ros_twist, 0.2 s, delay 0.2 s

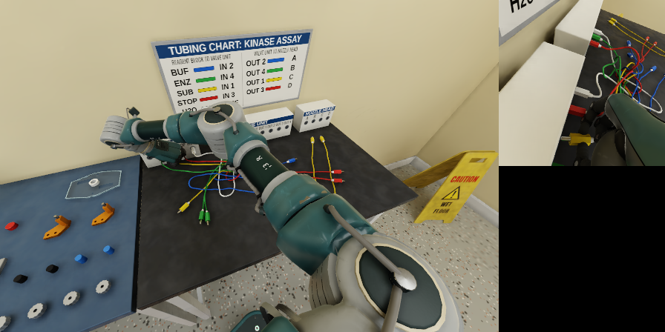R 680 -161 39, 31 -6 -95, -47 -88 -10, 1, tips 14 34 106, 21 55 108, 7 45 62, -10 43 56, -22 42 50. Base. Head -41 46. Camera 115 -53 528, 53 -45 -72, -65 -76 0

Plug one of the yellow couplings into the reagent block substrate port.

twist: {linear: {x: 0.000, y: 0.000, z: 0.000}, angular: {x: 0.00, y: 0.00, z: 0.00}}
gripper: {position: 0.000}
thumb: {thumb_x: 0.002, thumb_y: 0.008, thumb_z: -0.008}
index: {index_x: 0.001, index_y: -0.007, index_z: -0.008}
middle: {middle_x: 0.000, middle_y: 0.000, middle_z: 0.000}
ring: {ring_x: 0.000, ring_y: 0.000, ring_z: 0.000}
little: {little_x: 0.000, little_y: 0.000, little_z: 0.000}
cmd_vel: {linear: {x: 0.000, y: 0.000}, angular: {z: 0.00}}
head: {pan: 0.00, tilt: 0.00}
